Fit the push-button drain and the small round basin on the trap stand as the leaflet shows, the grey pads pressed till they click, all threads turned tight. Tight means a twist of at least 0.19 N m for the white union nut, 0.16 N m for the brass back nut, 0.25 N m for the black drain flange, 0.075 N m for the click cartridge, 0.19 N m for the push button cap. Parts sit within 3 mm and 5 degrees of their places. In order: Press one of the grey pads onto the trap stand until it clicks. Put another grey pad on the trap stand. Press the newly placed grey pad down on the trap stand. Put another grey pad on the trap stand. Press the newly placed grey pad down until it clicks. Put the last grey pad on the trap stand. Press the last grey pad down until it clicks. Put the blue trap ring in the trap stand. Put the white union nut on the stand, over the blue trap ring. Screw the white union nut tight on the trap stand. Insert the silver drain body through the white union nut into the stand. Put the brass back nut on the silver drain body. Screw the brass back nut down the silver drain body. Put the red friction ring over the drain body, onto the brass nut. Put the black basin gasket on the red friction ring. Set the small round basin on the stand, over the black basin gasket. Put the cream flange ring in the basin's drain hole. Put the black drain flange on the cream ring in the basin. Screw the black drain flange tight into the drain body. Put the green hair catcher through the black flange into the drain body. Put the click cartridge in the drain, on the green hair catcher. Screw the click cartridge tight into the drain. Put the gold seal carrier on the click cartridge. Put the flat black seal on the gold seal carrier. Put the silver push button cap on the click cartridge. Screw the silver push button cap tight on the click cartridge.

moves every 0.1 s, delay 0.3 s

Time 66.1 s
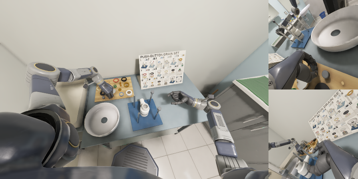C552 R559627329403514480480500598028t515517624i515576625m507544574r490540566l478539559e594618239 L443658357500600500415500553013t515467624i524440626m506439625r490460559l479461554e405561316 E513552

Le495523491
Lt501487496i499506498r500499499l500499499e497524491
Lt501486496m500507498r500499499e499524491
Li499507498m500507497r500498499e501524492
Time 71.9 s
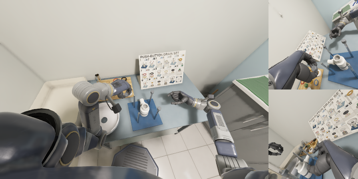C552 R559627329403514480480500598028t515517624i515576625m507544574r490540566l478539559e593618240 L486601324514596525435528430013t514468624i524440625m506439625r490457556l478458551e446630272 E513552

L504475537525497488500
L504475537525497487500
L505476537525497487500
L505476538526497488500
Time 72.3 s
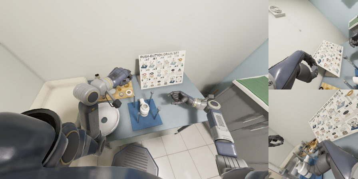C552 R559627329403514480480500598028t515517624i515576625m507544574r490540566l478539559e593618240 L488588340528578556445561443013t514467624i524440625m506439625r490457556l478458551e446632264 E513552

L504478535524497488500
L501487522515497492500
L500496507
Lt501486495i499505498m500508496
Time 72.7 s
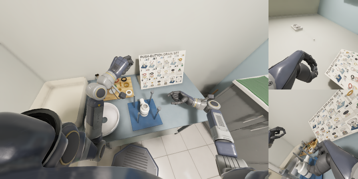C552 R559627329403514480480500598028t515517624i515576625m507544574r490540566l478539559e593618240 L491576358537546581460586469012t515467624i523442625m506439625r490457556l478458551e447632260 E513552

Lt500488497i500504499m500507498
hold
Lt500487496m500507497
Lt500488496
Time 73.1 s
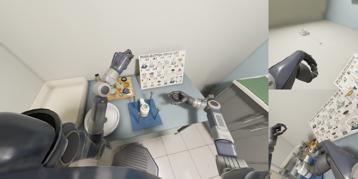C552 R559627329403514480480500598028t515517624i515576625m507544574r490540566l478539559e593618240 L492572363537532587467592480012t515467624i523442625m506439625r490457556l478458551e446632261 E513552

Lt500490497i499503499
L499500499t500491497m500507497
hold
hold
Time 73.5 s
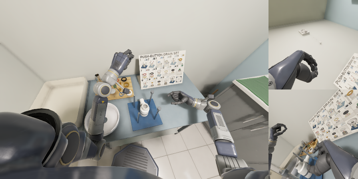C552 R559627329403514480480500598028t515517624i515576625m507544574r490540566l478539559e593618240 L492572364537532587467592480013t514467624i524441625m506438625r490457556l478458551e446632261 E513552

Lt501489497
L491489498504497495500t501488496i499504498m500507497
L477470497512492487500m500508497
L467458495517488481500t501487496
L463455494519487479500t501485495i499505498m499509496
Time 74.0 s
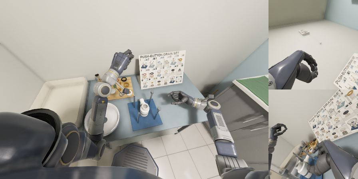C552 R559627329403514480480500598028t515517624i515576625m507544574r490540566l478539559e593618240 L492572364537532587467592480013t514468624i524441625m506438625r490457556l478458551e446632261 E513552

L461458492518487479500t501481493i498508497m499511495
L458465490516488478500t502478492i498509497m499513494
L462479494509490479500t502476491i498510497
L470500504498492483500t502476491m500514494
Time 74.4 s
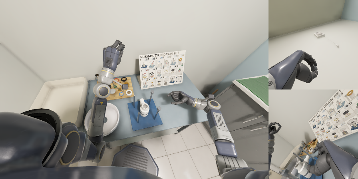C552 R559627329403514480480500598028t515517624i515576625m507544574r490540566l478539559e593618240 L479555362528503596493600499013t515468624i524441625m506438625r490457556l478458551e446632260 E513552

L476515513490494486500
L484523515485497490500t501481493i499508497m500512495
L496527515483501494500t501485495i499505498m499510496
L504529514483504497500t501484495i499506498
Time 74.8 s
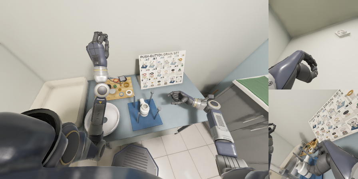C552 R559627329403514480480500598028t515517624i515576625m507544574r490540566l478539559e593618240 L462546361510487599522597511012t515467624i524442625m506438625r490457556l478458551e447632260 E513552

L509530513482506498500t501483494m499511495
L517532510482509500500
L524533507482513503500t501484495
L532532501483517505500t501483495
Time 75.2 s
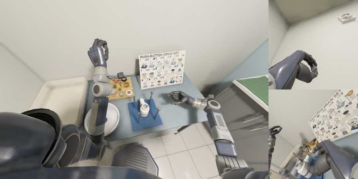C552 R559627329403514480480500598028t515517624i515576625m507544574r490540566l478539559e593618240 L459558369510510599532594488012t515467624i524441625m506438625r490457556l478458551e448632260 E513552

L540529495485521506500
L540526486483520508500
L535523477480515510500e501499511
L528520470475508512500t500485495i499504499m500510496e503497521
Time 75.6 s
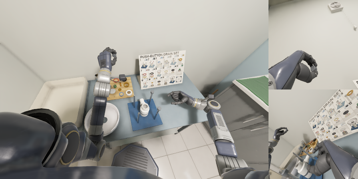C552 R559627329403514480480500598028t515517624i515576625m507544574r490540566l478539559e593618240 L470574372527536589524587458012t515467624i524442625m505438625r490457556l478458551e446632260 E513552

L522519465472501513500t500486495m500509496e504494536
L516519464470497514500t500487495e508490548
L514519464470496515500t500488496i499504498
L510514471476496512500t499489496
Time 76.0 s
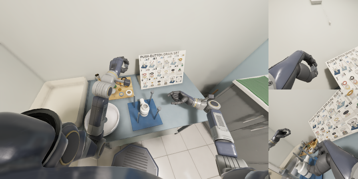C552 R559627329403514480480500598028t515517624i515576625m507544574r490540566l478539559e593618240 L487586362537565566500572430012t515467624i524442625m505438625r490457556l478458551e446632265 E513552

L505508482485497507500t500487496m500510496
L503505490491499504500t500484494i499505498m500511495
L502504492494500503500t501481494i498506498m500512495
L502503492494499503500t500487496i499503499m501509496
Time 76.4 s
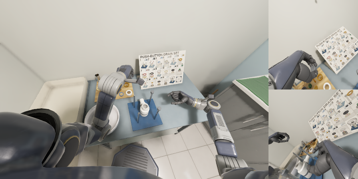C552 R559627329403514480480500598028t515517624i515576625m507544574r490540566l478539559e593618240 L492594346519592536493538408012t515467624i524442625m505438625r490457556l478458551e451627283 E513552

L502503493494499503500t500487496m500510496
L502504493494500503500i499504499m500510496
L503502493494499503500t500487496
L503498495496499502500e527498495
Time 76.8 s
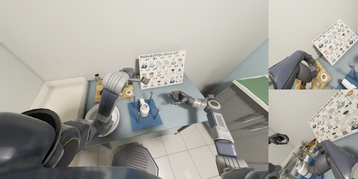C552 R559627329403514480480500598028t515517624i515576625m507544574r490540566l478539559e593618240 L494597342513596526492527404012t514467624i524442624m505438625r490457556l478458551e454624289 E513552

L503501494495499502500e546503476
L503512488491499504500e548503467
L504519484488499506500t500486495e545500465
L505524485489499507500t500485495i499505498m500511495e534500465
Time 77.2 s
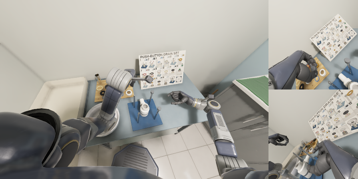C552 R559627329403514480480500598028t515517624i515576625m507544574r490540566l478539559e593618240 L495597339509598518493519402012t514467624i524442625m505438625r490457556l478458551e460622290 E513552

L503527490493499504500t500486495e508506471
L500525496t499490497i500501500m500510496e489510481
L498514499t499489497i500498501e490507491
L498504499500500500500m500511495
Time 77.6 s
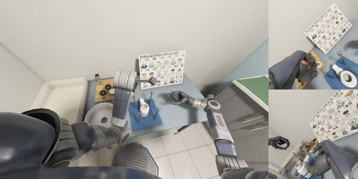C552 R559627329403514480480500598028t515517624i515576625m507544574r490540566l478539559e593618240 L497605333501600502493503400011t515466624i523444624m505438625r490457556l478458551e479623275 E513552

Li500499500
hold
hold
hold
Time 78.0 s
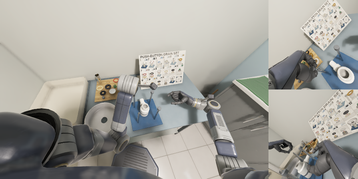C552 R559627329403514480480500598028t515517624i515576625m507544574r490540566l478539559e593618240 L497612332500600500494500400011t515467624i523444624m506438625r490457556l478458551e476626270 E513552

hold
L498499500
hold
L499499499
Lt499487496
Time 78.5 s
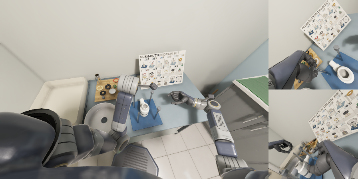C552 R559627329403514480480500598028t515517624i515576625m507544574r490540566l478539559e593618240 L497612332500600500494500400011t514467624i523444624m506438625r490457556l478458551e476625270 E513552

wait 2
Lm500512495
Lt499487495i500501500
Lt499486495m500512494
hold
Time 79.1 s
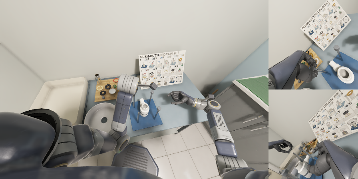C552 R559627329403514480480500598028t515517624i515576625m507544574r490540566l478539559e593618240 L497612332500600500494500400011t515466624i523443624m506438625r490457556l478458551e476625270 E513552

hold
L501503499502500502500t499485495m499513494
L503507499505500504500m499514494
L503509499506500505500
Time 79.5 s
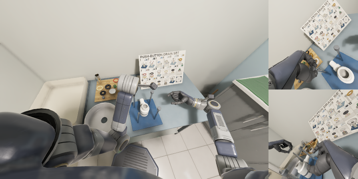C552 R559627329403514480480500598028t515517624i515576625m507544574r490540566l478539559e593618240 L497612332500600500494500400011t515466624i523444624m507437625r490457556l478458551e476625270 E513552

L503508499505500504500
L502505499503500502500
hold
hold
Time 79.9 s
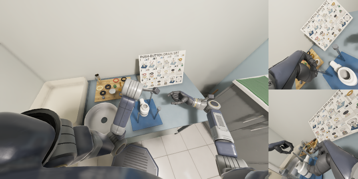C552 R559627329403514480480500598028t515517624i515576625m507544574r490540566l478539559e593618240 L498615333494600507493506400011t515466624i523444624m506437625r490457556l478458551e472627267 E513552

hold
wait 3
L498502499
L498505499
L498505500
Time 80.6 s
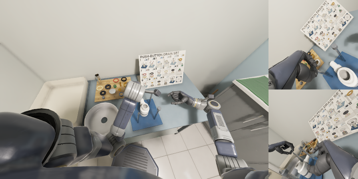C552 R559627329403514480480500598028t515517624i515576625m507544574r490540566l478539559e593618240 L499616333493599508493508401011t515466624i523444624m506437625r490457556l478458551e471628266 E513552

L499504500
hold
hold
L498502500
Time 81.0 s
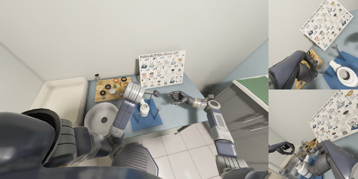C552 R559627329403514480480500598028t515517624i515576625m507544574r490540566l478539559e593618240 L499617333493599508493508401011t515466624i523444624m506438625r490457556l478458551e469629265 E513552

hold
hold
hold
hold
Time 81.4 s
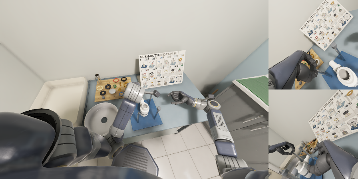C552 R559627330403514480480500598028t515517624i515576625m507544574r490540566l478539559e593618240 L499618333493599508493508401011t515466624i523444624m506438625r490457556l478458551e469629265 E513552

hold
L499501499
hold
hold
L499501500
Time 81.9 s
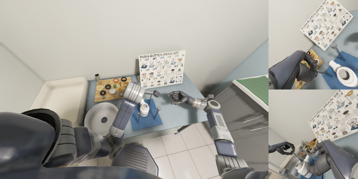C552 R559627330403514480480500598028t515517624i515576625m507544574r490540566l478539559e593618240 L499618333493599508493508401011t515466624i523444624m506438625r490457556l478458551e469629265 E513552

L498501501
hold
L497499500t498485495i500499500m499513493
hold
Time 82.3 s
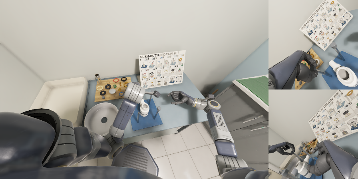C552 R559627330403514480480500598028t515517624i515576625m507544574r490540566l478539559e593618240 L499618333493599508493508401011t515467624i523444624m506438625r490457556l478458551e469629265 E513552

L498500499
hold
Lt500483494i499506498
L499500500t500482493i499507497m500513494
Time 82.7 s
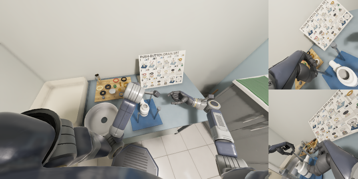C552 R559627330403514480480500598028t515517624i515576625m507544574r490540566l478539559e593618240 L499618333493599508493508401011t515467624i523443624m506438624r490457556l478458551e469629265 E513552

Lt499481493i499506498m500514494
Li499502499
hold
Lt498488496i500498501m499512495
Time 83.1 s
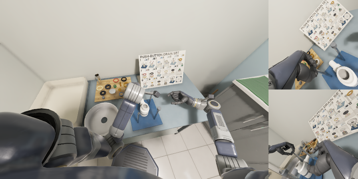C552 R559627329403514480480500598028t515517624i515576625m507544574r490540566l478539559e593618240 L499618333493599508493508401009t515467624i523447623m506438624r490457556l478458551e469629264 E513552

L498500500t499485495i500501500m499513494
Lt499483495
Lt499483494i500503499
Li500502499
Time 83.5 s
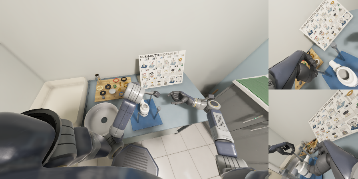C552 R559627329403514480480500598028t515517624i515576625m507544574r490540566l478539559e593618240 L499618333493599508493508401010t515467624i523445624m506438625r490457556l478458551e469629265 E513552

Lt498484494i500501499
Lt498485495m500512495
Lt498486495i499500500
hold
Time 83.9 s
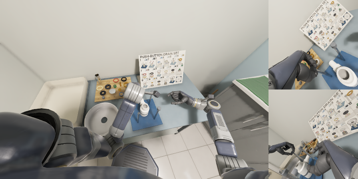C552 R559627330403514480480500598028t515517624i515576625m507544574r490540566l478539559e593618240 L499618333493599508493508401009t515467624i523446623m505438625r490457556l478458551e469629265 E513552

L498502500
L498503500t499489497i500501500m500509496
Lt499496499m500503499
L498501500t500501500i500499500m500499500
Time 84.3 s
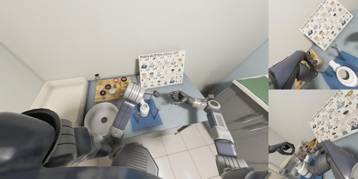C552 R559627330403514480480500598028t515517624i515576625m507544574r490540566l478539559e593618240 L499618333493599508493508401010t515467624i523446623m506438625r490457556l478458551e469629265 E513552

Lt500502500i500497500m500498500
Lt500503500i500496500m500497500
Lt500504500i500495500m500496500
L499500499t500507500i501489501m500494500r500502504l500501504
